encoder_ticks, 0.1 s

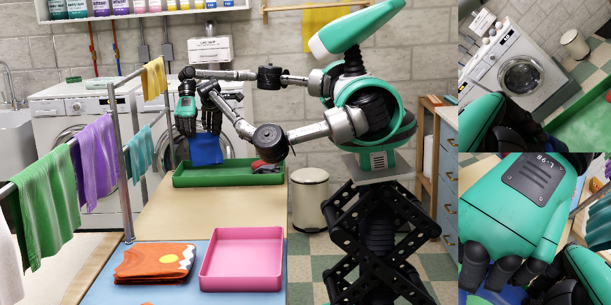R joints 102 32 -86 57 116 -85 -60, 599 -160 188, -2 -14 -99, 6 99 -14, 0, tips 16 36 125, 17 50 125, 4 49 124, -13 47 122, -27 49 110. L joints 78 3 -53 73 81 -76 -38, 512 -155 192, 11 -15 -98, 8 99 -14, 0, tips 14 -42 124, 23 -52 126, 3 -53 126, -13 -49 122, -27 -49 109. Torso joints 257. Base. Camera 359 1715 675, 6 -96 -29, -100 -4 -8
3211,2409,1074,2696,3363,1085,1366,0,16,36,125,17,50,125,4,49,124,-13,47,122,-27,49,110,2936,2080,1446,2873,2965,1182,1619,0,14,-42,124,23,-52,126,3,-53,126,-13,-49,122,-27,-49,109,257,0,0,2048

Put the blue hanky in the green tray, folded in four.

3224,2417,1042,2652,3346,1056,1317,0,17,59,116,19,36,120,5,46,122,-12,47,122,-27,49,109,2934,2026,1431,2808,2972,1253,1593,0,17,-63,115,20,-40,121,4,-45,122,-12,-47,122,-27,-49,109,255,0,0,2048
